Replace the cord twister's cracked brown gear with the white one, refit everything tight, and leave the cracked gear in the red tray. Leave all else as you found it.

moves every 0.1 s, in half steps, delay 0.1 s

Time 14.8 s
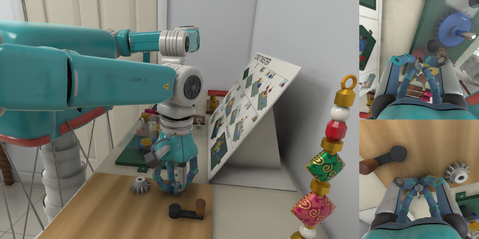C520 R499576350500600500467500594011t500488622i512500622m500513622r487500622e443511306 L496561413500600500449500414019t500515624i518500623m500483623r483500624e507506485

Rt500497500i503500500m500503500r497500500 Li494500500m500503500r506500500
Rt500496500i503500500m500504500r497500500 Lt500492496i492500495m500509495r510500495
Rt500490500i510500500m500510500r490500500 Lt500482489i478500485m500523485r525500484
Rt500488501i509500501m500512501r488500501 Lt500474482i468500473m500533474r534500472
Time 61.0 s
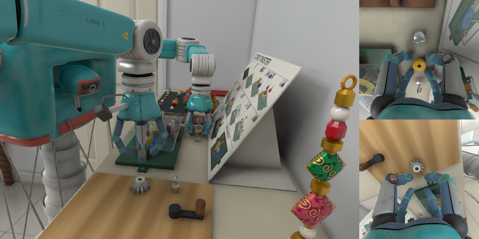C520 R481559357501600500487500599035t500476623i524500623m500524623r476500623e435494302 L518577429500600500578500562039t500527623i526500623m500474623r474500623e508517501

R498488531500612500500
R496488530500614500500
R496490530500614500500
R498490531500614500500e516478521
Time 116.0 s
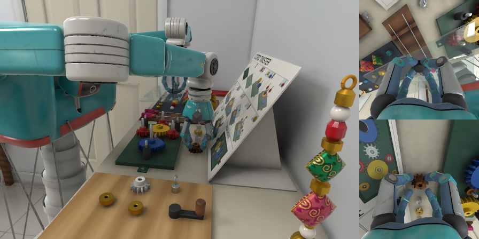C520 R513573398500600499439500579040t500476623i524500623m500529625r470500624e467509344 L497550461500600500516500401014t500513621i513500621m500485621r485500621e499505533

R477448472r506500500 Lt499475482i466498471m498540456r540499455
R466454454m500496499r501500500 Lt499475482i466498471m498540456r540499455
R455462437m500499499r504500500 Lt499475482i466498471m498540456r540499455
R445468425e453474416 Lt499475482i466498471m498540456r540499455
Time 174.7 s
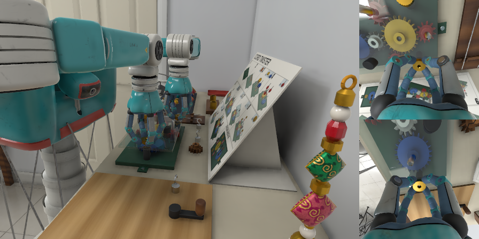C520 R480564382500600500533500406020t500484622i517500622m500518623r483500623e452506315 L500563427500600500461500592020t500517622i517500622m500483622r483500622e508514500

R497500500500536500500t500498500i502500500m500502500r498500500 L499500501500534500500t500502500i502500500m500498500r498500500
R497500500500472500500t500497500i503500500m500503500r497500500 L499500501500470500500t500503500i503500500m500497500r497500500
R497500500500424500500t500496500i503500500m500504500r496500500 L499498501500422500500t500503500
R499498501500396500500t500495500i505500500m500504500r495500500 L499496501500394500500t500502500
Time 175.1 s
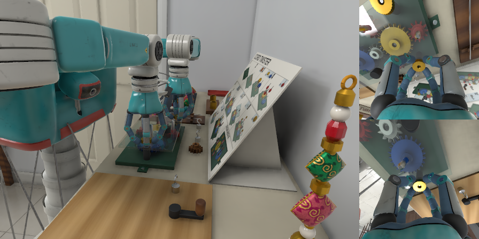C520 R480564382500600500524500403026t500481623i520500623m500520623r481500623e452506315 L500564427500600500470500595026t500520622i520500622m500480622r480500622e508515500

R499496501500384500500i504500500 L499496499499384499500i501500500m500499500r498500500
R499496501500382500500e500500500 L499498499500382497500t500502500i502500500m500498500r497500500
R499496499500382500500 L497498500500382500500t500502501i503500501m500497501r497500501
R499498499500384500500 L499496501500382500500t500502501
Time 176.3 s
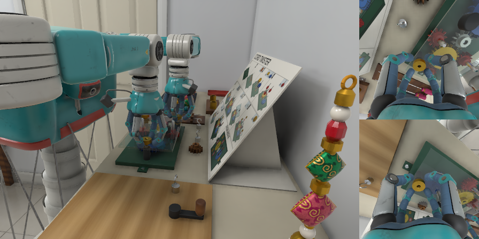C520 R480564382500600500516500599034t500477623i524500623m500524623r476500623e452510315 L500564427500600500491500400035t500524623i524500623m500476623r476500623e508512500

R497498500500382500500e500502500 L497498500500382500500
R499498501500382500500 L499498501500382500500
R499496501500380500500 L499496501500382500500
R499498501500380500500 L500498500500380500500
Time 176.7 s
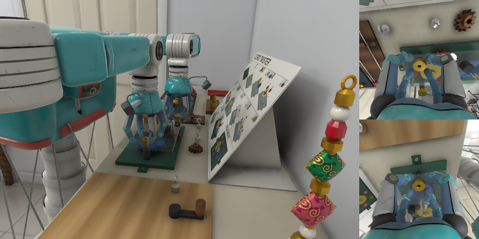C520 R480564382500600500442500582034t500477623i524500623m500524623r476500623e452511315 L500563427500600500563500422035t500524623i524500623m500476623r476500623e508512500

R499498501501382499500 L500498500500380500500
R497498500501382499500e499500499 L497498500501382499500
R497496500499382499500 L497496500501382499500
R497496500499382499500t500503500i497500500m500496500r503500500 L497496500500382500500t500496500i496500500m500504500r504500500
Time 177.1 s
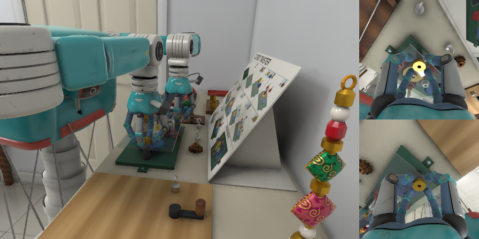C520 R480564382500600500400500507034t500477623i524500623m500524623r476500623e452512315 L500564427500600500600500501035t500524623i524500623m500476623r476500623e508511500

R499498501500382500500t500504500i496500500m500495500r504500500 L499498501499382499500t500495500i495500500m500505500r505500500e499490499
R500498500500384500500m500495500r504500500 L499498501499384499500t500495500
R500498500500406500500t500504500i496500500m500495500r504500500 L497496500500406500500t500495500i495500500m500505500r505500500
R497498500500440500500t500504500i496500500m500495500r504500500 L497498500500440500500t500496500i495500500m500505500r505500500
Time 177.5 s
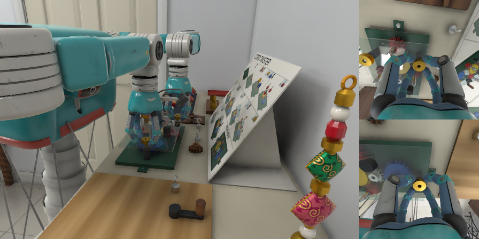C520 R480564382500600500429500429026t500480623i521500623m500520623r480500623e453512315 L500563427500600500565500576026t500519623i520500623m500480623r480500623e508509500

R499496501501510499500i496500500m500498500r504500500 L500498500500512500500t500497498i496500498m500504498r504500498
R499496501500576500500t500502499i496500499m500495498r503500499 L499498501500578500500t500493496i490500495m500511495r510500495
R499498501500610500500t500507496i488500494m500486493r511500494 L499498501500610500500t500489494i485500492m500516492r515500492
R497498500500618500500t500513493i480500489m500478488r518500490e500494500 L499496501500616500500m500515492
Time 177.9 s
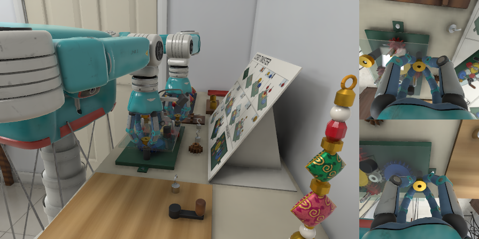C520 R480564382500600500416500446023t500482623i519500623m500518624r483500623e453513315 L500564427500600500581500559021t500517622i517500622m500482623r482500623e508510500

R497496500500618500500t500514492i478500487m500477486r520500488 L497496500500618500500m500515492
R497496500500620500500t500511494i483500491m500481490r515500492 L497496500500620500500
R497496500500620500500t500509496i486500493m500485492r512500494 L497496500500618500500
R497496500500620500500 L497496500500618500500
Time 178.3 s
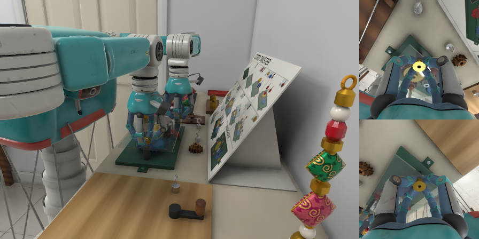C520 R480564382500600500405500532020t500483622i518500622m500516623r484500622e452512315 L500564427500600500597500475020t500517622i517500622m500483622r483500622e508511500

R497496500500618500500t500510495m500484491r513500493e499490499 L499496501500620500500
R497496500500618500500t500509495m500485492r512500494 L499496501500620500500
R496496502500618500500t500510495i485500493m500484492r513500494 L499496501500618500500
R496496502501620501500t500512494i483500491m500482490r516500492 L499496501500618500500t500488494i484500492m500517491r517500491
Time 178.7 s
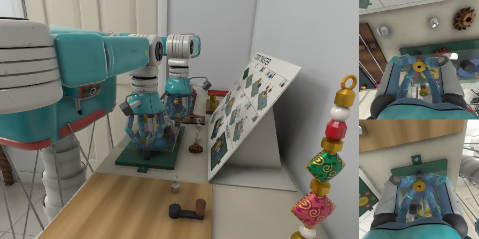C520 R480564381501600500465500594020t500483622i518500622m500517623r484500622e452511315 L500564427500600500541500409020t500517622i517500622m500483622r483500622e508512500

R496496502501620501500t500513493i481500489m500480488r518500490 L499496501500620500500
R496496502499620501500t500514493m500479488r519500490e500488500 L499496501500620500500i484500491
R497496503499620501500i481500489 L499496501500620500500t500486493i482500490m500520489r520500489
R497496503500618500500 L497496503500618500500e500496500
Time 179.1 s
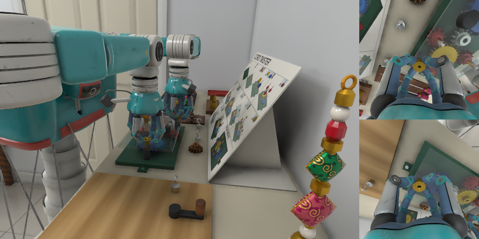C520 R480564381500600499552501586020t500483622i517500622m500517623r484500622e452510315 L500564427500600500455500411020t500517622i516500622m500483622r483500622e508513500

R497496503501620499500 L499496501500620500500
R497496503500618500500 L499496501500620500500i481500489
R497496503501618501500 L499496501500618500500
R497496503501620501500 L499496501500618500500
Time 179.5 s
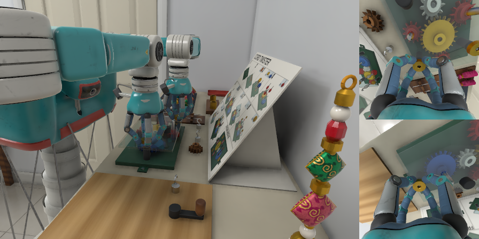C520 R480565381500600499599500514020t500483622i517500622m500517623r484500622e452509315 L500564427500600500402500479020t500517622i516500622m500483622r483500622e508513500

R497496503500620500500e500486503 L499496501500620500500
R497496503500620500500 L499496501500620500500
R497496503501620499500 L499496501500620500500
R497496503501618499500t500510495i485500493m500483491r514500493 L499496501500620500500t500489495i485500493m500515492r515500492
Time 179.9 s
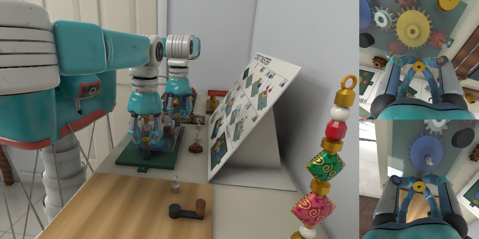C520 R480565381500600500573500431020t500484622i517500622m500517623r484500622e452507315 L500564427500600500422500563020t500516622i517500622m500483622r483500622e508514500

R497496503500616500500t500503499i495500498m500494498r505500498 L499496501500616500500t500496499i495500498m500506498r505500498
R499496501500606500500t500499500i501500500m500501500r499500500 L499496501500606500500t500501500i501500500m500499500r499500500
R499496501500566500500t500498500i502500500m500502500r498500500 L499496501500566500500t500502500i502500500m500498500r498500500
R499496501500524500500t500497500i503500500m500503500r497500500 L499496501500524500500t500503500i503500500m500497500r497500500
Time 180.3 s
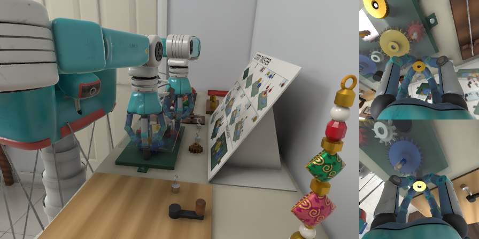C520 R480564381500600500502500400023t500482622i519500623m500518623r482500622e452506315 L500564427500600500491500600023t500518623i518500623m500481623r482500623e508515500

Rt500497500m500503500r496500500 Lt500504500i503500500m500497500r496500500
Ri502500500r497500500 Lr497500500
Rt500498500m500503500r497500500 Lt500503500i503500500m500498500
R499498501500492500500t500498500i502500500r497500500 L499498499500492500500t500502500m500498500r498500500
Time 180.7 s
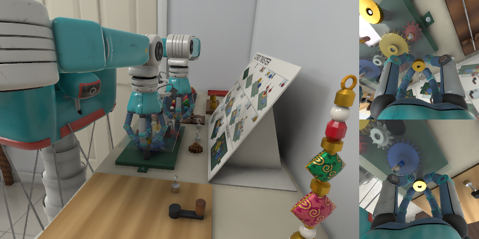C520 R480564382500600500497500400029t500479622i521500623m500521623r479500622e452506315 L500564427500600500496500600030t500522623i521500623m500478623r478500623e508515500

R499498501500454500500t500498501m500502500r498500501 L499498499500454500500t500502500i502500500m500498500
R499498499500410500500t500498501r498500501 L497498500500410500500i502500500
R499496499500388500500i502500501m500501500e500500500 L499496501499388499500
R499496501500384500500t500499500 L499496501500384497500m500499500
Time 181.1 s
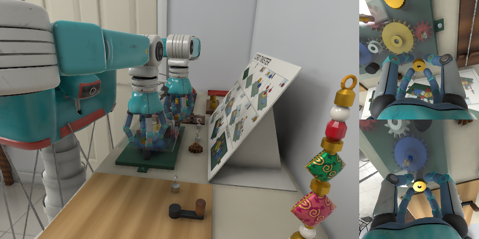C520 R480564381500600500541500409033t500477623i523500623m500523623r476500623e452507315 L500564427500600500453500588034t500524623i523500623m500477623r477500623e508515500

R499496501500382500500i501500500 L499496501500382500500
R497498500501380499500 L497498500500380500500
R497498500501382499500 L497498500500380500500e500492503
R500498500499380499500 L497498500500380500500r499500500
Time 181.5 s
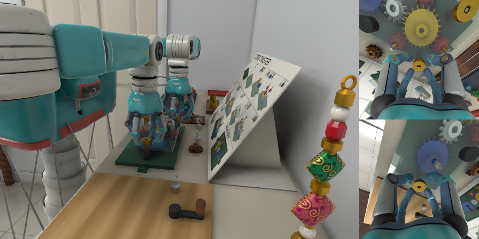C520 R480564382500600500597500474035t500476623i524500623m500524623r476500623e452508315 L500564427500600500402500519035t500524623i524500623m500476623r477500623e508514500

R499498501499380499500 L499496501499382499500
R499498501500382500500e500500500 L500498500499382499500
R497496500500380500500 L500496500500380500500
R499496499500382500500 L497498500500382500500
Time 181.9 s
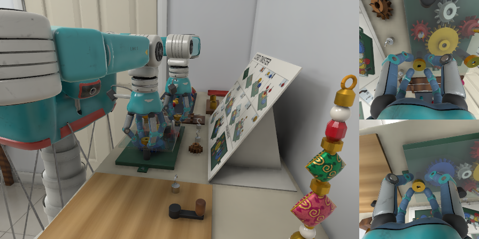C520 R480564382500600500581500559035t500476623i524500623m500524623r476500623e452509315 L500564427500600500423500436035t500524623i524500623m500476623r476500623e508513500

R500498500500380500500 L497498500500380500500
R499498501500382500500 L499496501499382499500
R499496501500382500500 L499496501499382499500
R497496500500380500500 L499498501500380500500
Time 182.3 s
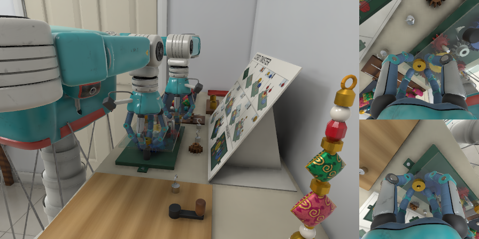C520 R480564382500600500505500600035t500476623i524500623m500524623r476500623e452510315 L500564427500600500502500400035t500524623i524500623m500476623r476500623e508512500

R497498500501380499500e499498499 L499498501500380500500
R499498501501382499500 L497496500500382500500
R499496501499382499500 L497496500500382500500
R497498500499382499500 L500496500501382499500
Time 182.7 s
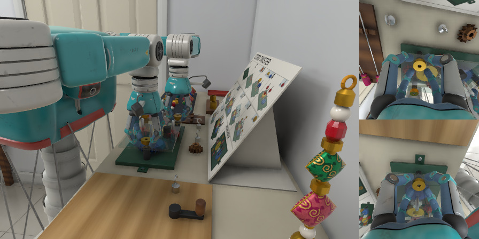C520 R480564382500600500425500566035t500476623i524500623m500524623r476500623e452511315 L500564427500600500579500439035t500524623i524500623m500476623r476500623e508512500

R499498501500380500500 L500498500501380499500e500490500
R499496501500380500500t500504500i497500500m500495500r504500500 L497498500500380500500t500496500i497500500m500504500r503500500
R499496501500380500500t500505500i496500500r505500500 L497498500499380499500i496500500m500505500r509500500
R497498500501380499500t500505500i496500500m500494500r505500500 L499496501499380499500t500495500r504500500
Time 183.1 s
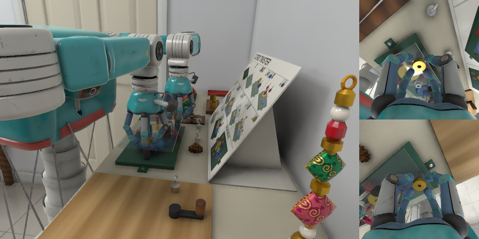C520 R480564382500600500401500483031t500478623i523500623m500522623r478500623e453512315 L500564427500600500597500524032t500522623i523500623m500477623r477500623e508511500

R499498499501384499500t500505500i496500500m500494500r505500500e497498497 L499496501500384500500t500495500i496500500m500505500r504500500
R499496499500398500500t500505500i496500500r505500500 L497498500500398500500t500495500i496500500m500505500r500500501
R499496501500460500500t500501500i495500500m500499499 L497498500500460500500i496500500r500500501
R499498501500528500500t500504498i496500498m500493497r505500498 L499498501500528500500t500499499i499500500m500502499r501500499
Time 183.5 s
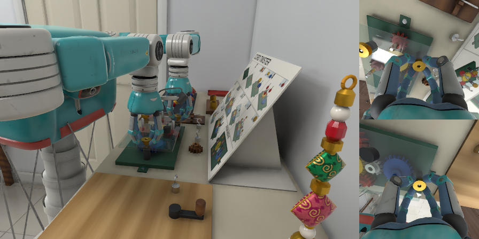C520 R480564382500600500441500419023t500482624i519500623m500518624r482500624e452513315 L500564427500600500553500585023t500518624i519500623m500481624r480500624e508509500

R499498501500578500500t500510494i487500493m500483491r514500492 L500498500500578500500t500492496i491500496m500511495r511500495
R499498501500604500500t500516491i479500488m500476486r521500487 L499498501500604500500t500486492i482500490m500520488r520500489
R497498500500616500500t500517491i477500487m500474485r523500486 L497496500500614500500t500482490i476500486m500526484r525500486
R497496500500620500500t500517491i477500487m500474485r523500486 L497496500500620500500r523500486
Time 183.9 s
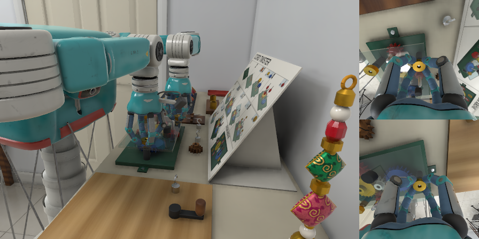C520 R480564382500600500405500468020t500483623i518500622m500517623r484500622e453513315 L500564427500600500592500539020t500516622i517500622m500483623r483500622e508510500

R497496500500618500500e499490499 L497496500500620500500i478500487
R497496500500618500500 L497496500500620500500
R497496500499618501500m500474484 L497496500500618500500
R497496500499618501500 L499496501500618500500
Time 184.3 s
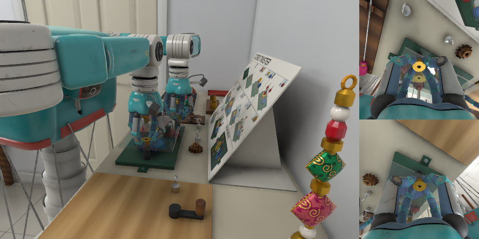C520 R480564382500600500415500553020t500483623i517500622m500516623r484500622e452512315 L500564427500600500588500453020t500516622i516500622m500483622r483500622e508512500

R496496502500618500500 L499496501500618500500
R496496502500618500500 L497496503501616499500
R496496502500618500500 L497496503500616500500
R496496502500618500500e499490499 L499496501500618500500
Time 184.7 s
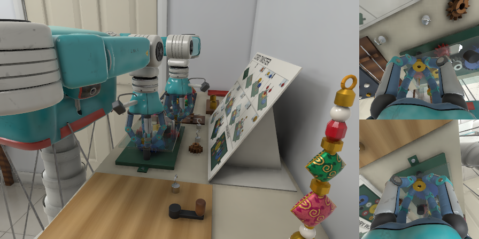C520 R480564381500600500488500599020t500483623i517500622m500516623r484500622e453511315 L500564427500600500520500402020t500516622i516500622m500483622r483500622e508513500

R496496502501618501500 L499496501500618500500
R496496502501618501500 L499496501500618500500
R497496503500618500500 L499496501500620500500
R497496503500618500500 L499496501500620500500
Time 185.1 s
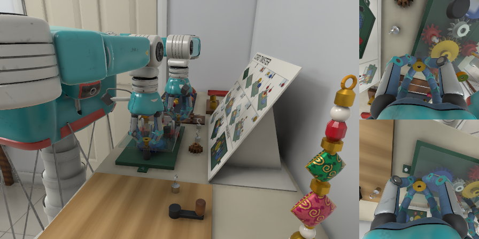C520 R480565381500600500569500573020t500484623i517500622m500516623r484500622e452510315 L500564427500600500437500422020t500516622i516500622m500483622r483500622e508514500

R497496503500620500500e499488499 L499496501500620500500
R497496503500618500500 L499496501500618500500
R497496503500618500500 L499496501500618500500
R497496503501620501500 L499496501501618499500r522500488
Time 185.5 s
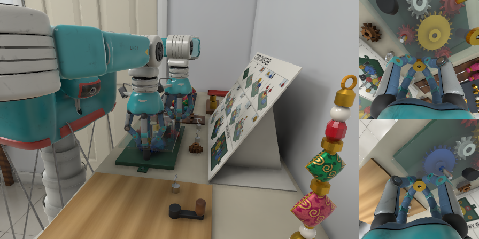C520 R480565381500600499600500493020t500484623i517500622m500516623r484500622e452508315 L500564427500600500400500501020t500516622i516500622m500483622r483500622e508514500

R497496503501618499500 L499494501500618500500
R497496503500618500500 L499494501500620500500
R499496504500618500500e500490500 L499496501500618500500
R499496504500614500500t500513493i482500491m500480489r518500490 L499496501500614500500t500487493i483500491m500519490r517500491e500496497
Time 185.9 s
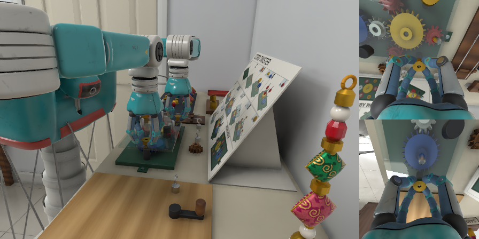C520 R480565381500600500548500412019t500484623i517500622m500517623r484500622e452507315 L500564427500600500446500584020t500516622i516500622m500483622r483500622e508515500

R499496501500594500500t500505498i494500497m500493497r507500497 L499494501500594500500t500495498i494500497m500507497r506500497
R499496501501560499500t500499500i501500500m500501500r499500500 L500496500500560500500t500501500i501500500m500499500r499500500
R499496501501490499500t500498500i502500500m500502500r498500500 L500496500500490500500t500502500i502500500m500498500r498500500
R499496501500424500500t500497500i503500500m500503500r497500500 L499496501500424500500t500503500i503500500m500497500r497500500
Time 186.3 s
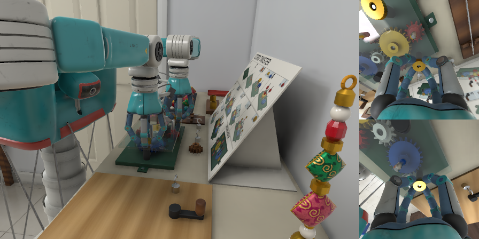C520 R480564381500600500506500400023t500482623i519500623m500518624r483500623e452506315 L500564427500600500487500599023t500518623i518500623m500481623r482500623e508514500

R499498501500390500500t500496500i504500500m500503500r496500500 L499496501499390499500t500504500i503500500m500496500r496500500
R499498501500384500500t500495500i505500500m500505499r494500500 L497498500499384499500t500505500i504500500m500496500r496500500
R499498501500382500500i503500500 L497498500500382500500r496500500
R500496500499382499500m500503500r497500500e501500501 L497498500500382500500m500498500
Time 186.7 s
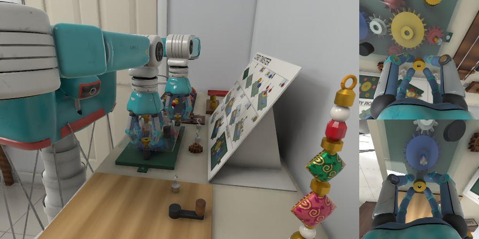C520 R480564382500600500576500435031t500478623i523500623m500522623r478500623e452508315 L500564427500600500420500560031t500522623i522500623m500478623r478500623e508514500

R499496499500380497500 L499498501500380500500
R497496500500380500500 L499498501500380500500
R497498500500380500500 L499496501500380500500
R499498501500380500500 L497496500500380500500
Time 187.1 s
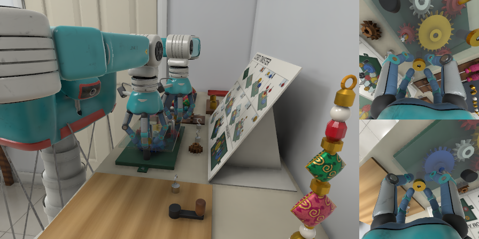C520 R480564382500600500598500518035t500476623i524500623m500525623r476500623e452509315 L500564427500600500403500475034t500524623i524500623m500476623r476500623e508514500

R500498500500382500500e500500500 L497498500499380499500
R500496500500382500500 L500498500499382499500
R499496501500380500500 L499498501500380500500
R497498500500380500500 L497498500500380500500
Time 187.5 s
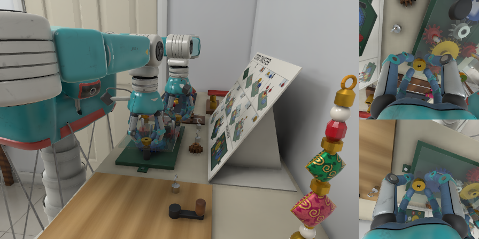C520 R480564382500600500547500588035t500476623i524500623m500525623r476500623e452509315 L500564427500600500459500409034t500524623i524500623m500476623r476500623e508513500

R497498500501380499500 L497496500500380500500e500490500
R497498500501382499500 L499496501500382500500
R499498501499382499500e501500501 L500496500499382499500
R499496501499382499500 L500498500500382497500
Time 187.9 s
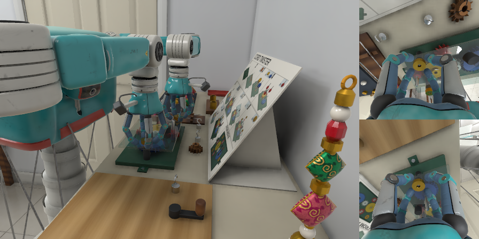C520 R480564381500600500461500592035t500476623i524500623m500525623r476500623e452512315 L500564427500600500546500411034t500524623i524500623m500476623r476500623e508512500

R499496501500380500500 L499498501500380500500
R497498500500380500500 L497498500500380500500
R499498501500382500500 L497496500500382500500
R499496501500380500500t500504500i497500501m500495500r504500500 L497496500500380500500t500496500i497500500m500504500r503500500
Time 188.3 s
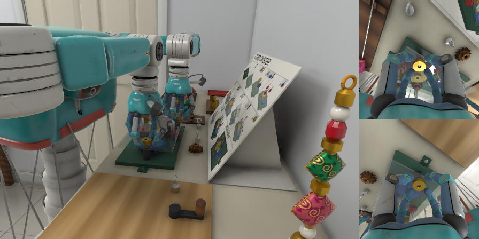C520 R480564382500600500404500527035t500476623i524500623m500525623r476500623e453512315 L500564427500600500598500480034t500524623i524500623m500476623r476500623e508511500

R499496499501380499500i496500501e497496497 L499496501500380500500i496500500m500505500r509500500
R497498500501380499500t500505500m500494500r505500500 L500498500500380500500t500495500r504500500
R497498500500384500500t500505500i494500500m500494500r505500500 L497498500500384500500t500495500i496500500m500505500r504500500
R499498501500394500500t500504500i494500500m500495500r505500500 L497498500500394500500t500496500i496500500m500505500r499500500
